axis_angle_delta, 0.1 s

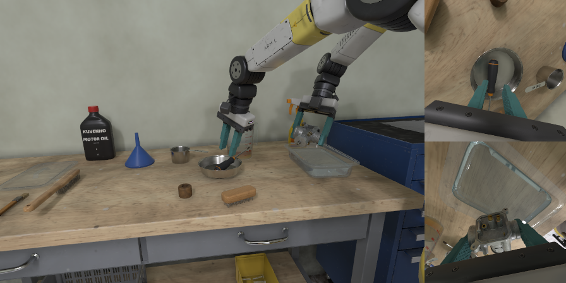R 588 -365 988, 14 40 -91, -99 9 -11, 85. L 778 -162 974, 35 -12 -93, 92 -12 36, 33. Camera 355 442 1196, 61 -75 -26, -78 -62 -3

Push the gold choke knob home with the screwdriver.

right position: 0.0 0.0 0.1; gripper: 7.5
left position: 0.4 -1.1 -1.9; rotation: -0.83 0.50 0.24 8.2
